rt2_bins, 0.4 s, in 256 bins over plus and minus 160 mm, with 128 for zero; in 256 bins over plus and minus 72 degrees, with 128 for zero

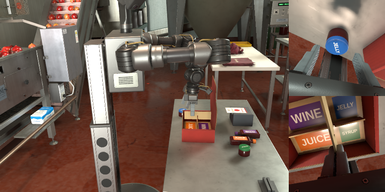R 383 -91 125, 0 0 -100, -16 -99 0, 2. L 380 160 78, -37 -8 -93, 20 -98 0, 64. Base. Camera 148 -1401 705, -1 94 -34, 100 0 -4

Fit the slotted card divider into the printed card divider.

0 129 129 98 128 128 128 254 120 126 107 128 128 128 106 128 128 128
